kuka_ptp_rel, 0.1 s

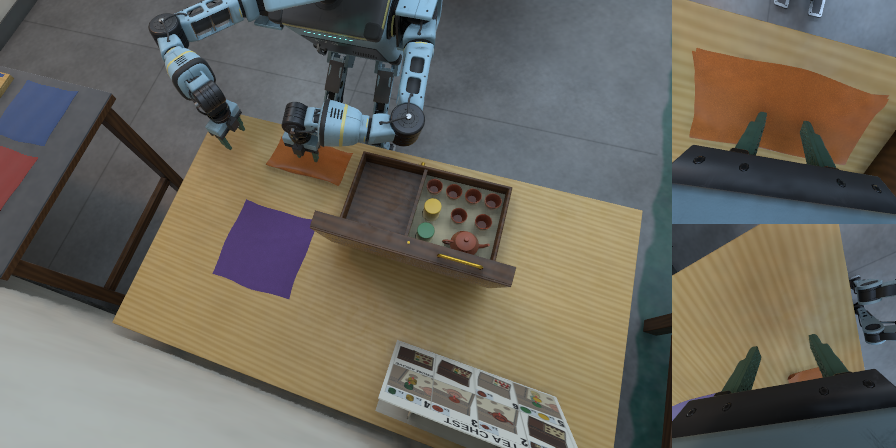R joints 129 47 -90 105 95 -93 -22, 515 -231 81, -1 0 -100, -99 17 1, 68. L joints 114 14 -81 95 82 -97 80, 491 9 31, 0 -1 -100, 0 100 -1, 48. Torso joints 313. Base. Camera 1070 459 1222, -30 -22 -93, -33 94 -11

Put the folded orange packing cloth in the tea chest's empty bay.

L: PTP_REL {A1 -0.04, A2 -0.27, A3 -0.34, A4 -0.11, A5 -0.50, A6 0.00, A7 0.21}
